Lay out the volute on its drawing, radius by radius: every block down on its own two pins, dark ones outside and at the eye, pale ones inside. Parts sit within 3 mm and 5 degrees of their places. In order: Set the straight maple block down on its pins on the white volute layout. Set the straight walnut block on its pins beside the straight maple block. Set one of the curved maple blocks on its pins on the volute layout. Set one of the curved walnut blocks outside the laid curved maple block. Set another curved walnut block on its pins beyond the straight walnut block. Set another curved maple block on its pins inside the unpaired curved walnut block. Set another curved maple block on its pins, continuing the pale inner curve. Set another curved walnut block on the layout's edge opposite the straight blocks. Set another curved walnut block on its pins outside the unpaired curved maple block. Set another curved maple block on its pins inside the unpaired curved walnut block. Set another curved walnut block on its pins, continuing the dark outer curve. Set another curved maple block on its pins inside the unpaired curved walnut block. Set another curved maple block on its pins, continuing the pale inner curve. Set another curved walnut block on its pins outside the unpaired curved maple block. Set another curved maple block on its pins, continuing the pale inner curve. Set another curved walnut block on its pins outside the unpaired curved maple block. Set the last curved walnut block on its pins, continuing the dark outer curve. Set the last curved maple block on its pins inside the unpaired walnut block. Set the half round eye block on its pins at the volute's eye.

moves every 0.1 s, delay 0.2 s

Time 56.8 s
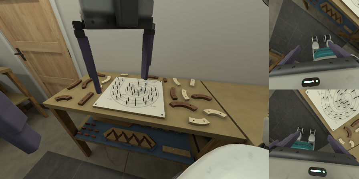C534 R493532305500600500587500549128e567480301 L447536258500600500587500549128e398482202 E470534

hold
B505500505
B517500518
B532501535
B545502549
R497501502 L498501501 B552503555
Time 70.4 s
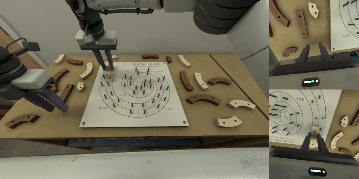C553 R468575340500599516400500500028e535503295 L428581288500600495600500498043e367514246 E498553

R500506500500500499500 L488497530502500500500
R500507500 L485498537502500500500
R500508500 L484500540503501500500
R500511500 L487502534e505495510
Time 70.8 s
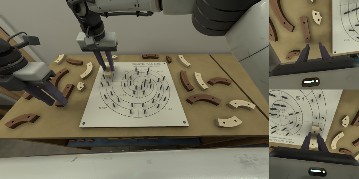C553 R468577341500599516400500500028e534504295 L424579296500600496600500498043e368514249 E498553

R501513500 L491504523502500500500
R501512500 L495503512
R500508501500500500510
R500505501500500500505
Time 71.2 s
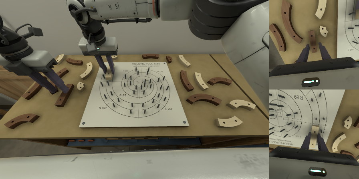C553 R468581340501599516400501500028e534506295 L419580310500600499600500497043e370512253 E498553

L500500500
hold
hold
hold
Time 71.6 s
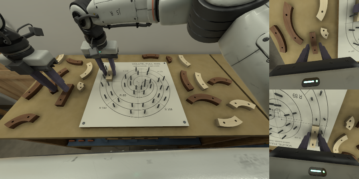C553 R468584341501599516400501500038e534507296 L418580312500600499600500497043e371512254 E498553

R500499500
R500494500
R500488499
R501480500
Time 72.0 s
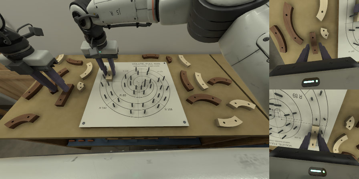C553 R468584341501599516400501500033e534507296 L418580312500600500600500497043e371512254 E498553

R502476501500501500511
R508482502499506501500
R517493505499513502500
R532499510498523503500
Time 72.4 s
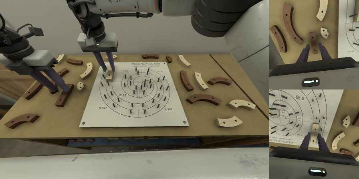C553 R469576341501599516400501501033e534503295 L418580312500600500600500497043e371512254 E498553

R545500514498533505500
R554500516497540505500
R559500517497543505500e540490501 L500500500
R561500518497545504500e538491499
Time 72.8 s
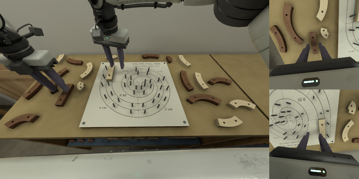C553 R482574345500599514406496535044e546500296 L419580312500600500600500498043e371512254 E498553

R561500518497546504500e536494498
R561500518497546503500
R561500518496545503500
R561500519497545502500e530508500
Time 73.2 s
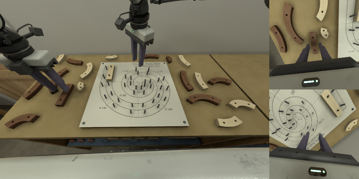C553 R509574352500600509450493586044e563496296 L418580312500600500600500497043e371512254 E498553

R561500519497545501500e526510501
R561500518497545501500
R560500518497545500500e517512501
R561500518497546499500e512517504
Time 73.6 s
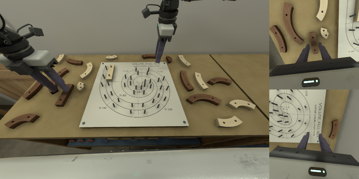C553 R536574360500600503518497598044e577499296 L418581312500600500600500497043e370512254 E498553

R560501518497545499500
R555503517498541498500
R549505515498536498500
R536511511499527498500
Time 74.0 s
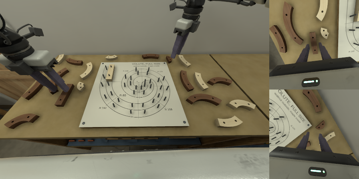C553 R563574368500600498577501563044e582505297 L418580312500600500600500498043e370512254 E498553

R522515507499517498500
R511512504500508499500
R503507503
R501503501500500499500
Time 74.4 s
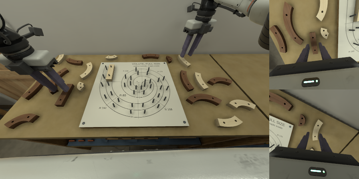C553 R580578372501600494597501525044e579515301 L418580312500600500600500497043e370512254 E498553

hold
hold
hold
hold
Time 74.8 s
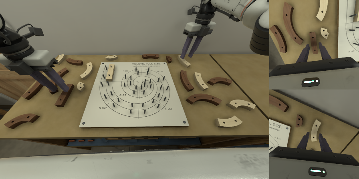C553 R581580373501600494597500523044e578517302 L418580312500600500600500498043e371512254 E498553

L500504499
L500509499501500500500
L499512499
L499513500
L500512500
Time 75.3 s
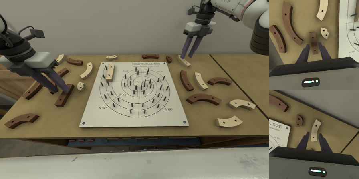C553 R581580373501600495597500523044e578517302 L418582311500600500600500497043e370513254 E498553

L500509499500500500473
L500505500
L500502500
hold
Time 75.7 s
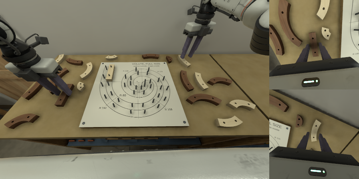C553 R581580373501600495597500523044e578517302 L418587311500600500600500497043e370515254 E498553

hold
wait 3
L500499500
L500495500
L500487500
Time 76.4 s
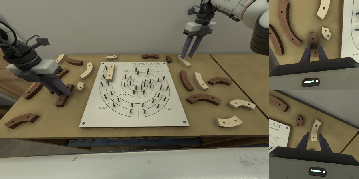C553 R581580373501600495597500523044e578517302 L418588311500600500600500497028e370515254 E498553

L501474501
L503464503e506484502
L512467509
L522477517
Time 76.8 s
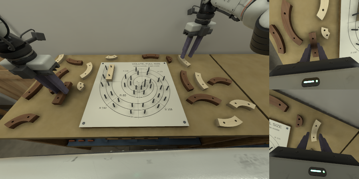C553 R581580373501600495597500523044e578517302 L418582311500600501600500498028e370513253 E498553

L534489527
L544497536500499500500
L550500541e543483546
L553501542501499500500e548488544
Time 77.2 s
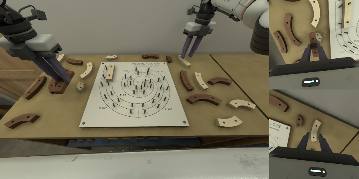C553 R581580373502600495597500523044e578517302 L428571319500600500600500498028e378504263 E498553

L550502539e547495539
L544503535501499499500e543500532
L532505526
L520507517
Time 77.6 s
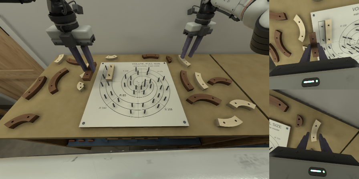C553 R581580373502600495597500523044e578517302 L450571336499600499600501499028e399499282 E498553

L509506509
L502504503
hold
hold
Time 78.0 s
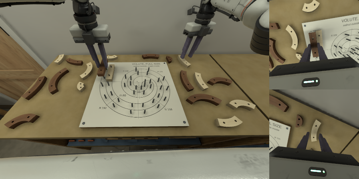C553 R581580373502600495597500523044e578517302 L461574344500600500600500500028e410501289 E498553

L500500500
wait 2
L500501500
L500503500501500500500
L500505500
L500505501
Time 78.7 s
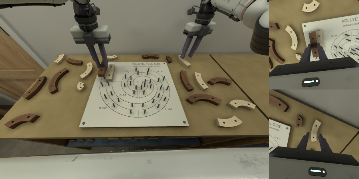C553 R581580373501600495597500523044e578517302 L461575344500600500600500500028e409501289 E498553

L500506500
L500508500
L499509500
L500509500
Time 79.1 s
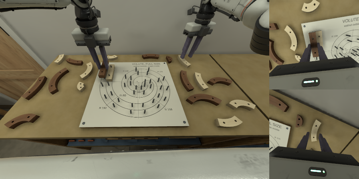C553 R581580373501600495597500523044e578517302 L461577344500600501600500500028e409502289 E498553

L500507500
L500505500500500500510
L500503500500500500505
L500502500
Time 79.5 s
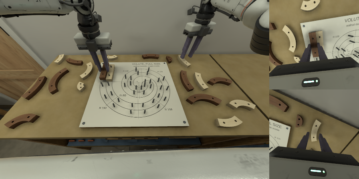C553 R581580373501600495597500523044e578517302 L461581344500600501600500500028e409504290 E498553

hold
hold
hold
hold
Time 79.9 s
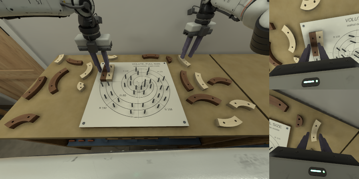C553 R581580373501600495597500523044e578517302 L461582344500600501600500499033e409504290 E498553

L500495500
L500490500
L500484500
L499481500500498500511
L494487498500493500500
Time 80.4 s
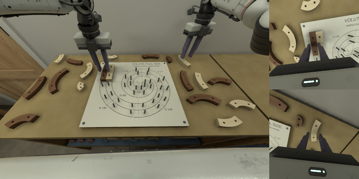C553 R581580373501600495597500523044e578517302 L461580344500600501600500500033e409504290 E498553

L487495496500486500500e492493492
L476499494500475500500e485492487
L467500492500465500500
L460500489500457500500
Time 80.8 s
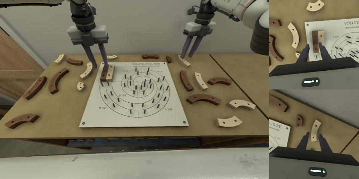C553 R581580373501600495597500523044e578517302 L458574343500600501599500511044e407501288 E498553

L456500488500453499500
L455500488499452499500
L455500488499451500500
L455500488499451500500e472511477
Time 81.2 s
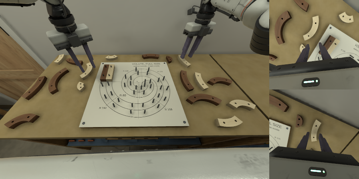C553 R581580373501600494597500523044e578517302 L441574339500600502574499567044e395499279 E498553

L455500487500452500500e472516477
L454500488500451500500e475516477
L455500488499451500500e478515478
L455500488499451500500
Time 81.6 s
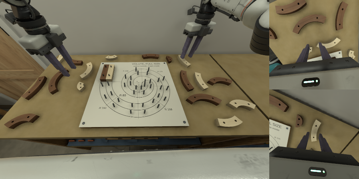C553 R581580373501600494597500523044e578517302 L421574334500600501509499600044e383503268 E498553

L455500488499451500500
L455500488499452500500e485515479
L455501488499452501500
L459503489499455501500
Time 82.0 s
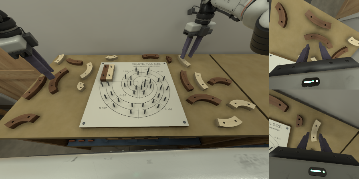C553 R581580373501600495597500523044e578517302 L401574329501600500438500578044e374509258 E498553

L464505490500461501500
L473511493500471501500
L483515496500482501500
L492513498500491501500
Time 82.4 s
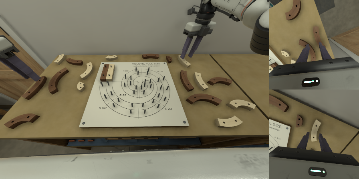C553 R581580373501600495597500523044e578517302 L382575324500600500402500522044e368515250 E498553

L498508499
L500503500500500500500
hold
hold
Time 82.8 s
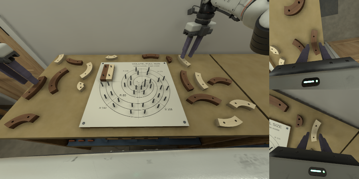C553 R581580373501600495597500523044e578517302 L377580323500600500400500504044e367517249 E498553

hold
hold
R499504500
R499509501501501500500
R500513501
